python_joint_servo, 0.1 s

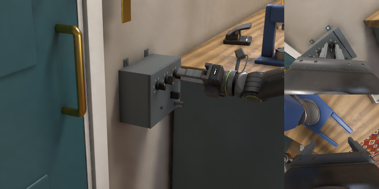R joints 54 -22 48 -7 -100 28, 594 87 113, 0 -1 -100, 0 -100 1, 110. L joints 16 20 47 -102 -42 89, 597 573 23, 71 71 2, 53 -52 -67, 24. Torso joints 866. Camera -419 1002 365, 90 -27 -34, -29 -96 -1
right.servo_j([0.950, -0.385, 0.840, -0.131, -1.750, 0.487])
right.gripper.move(0.110)
left.servo_j([0.272, 0.355, 0.822, -1.787, -0.733, 1.555])
left.gripper.move(0.024)
torso.move(0.866)

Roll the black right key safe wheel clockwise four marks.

left.servo_j([0.277, 0.358, 0.815, -1.785, -0.731, 1.553])
left.gripper.move(0.000)
